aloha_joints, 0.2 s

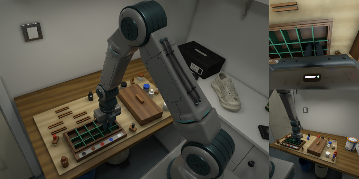R joints -7 40 -3 122 6 18 6, 474 32 39, 0 0 -100, -11 -99 0, 13. Torso joints 566. Base. Camera -8 389 787, 52 -55 -65, -67 -74 9
[-0.117, 0.696, -0.047, 2.135, 0.099, 0.312, 0.096, 0.12, 0.566, 0.000, 0.000, 0.000]

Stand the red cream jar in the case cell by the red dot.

[-0.120, 0.665, -0.052, 2.141, 0.097, 0.336, 0.099, 0.12, 0.566, 0.000, 0.000, 0.000]
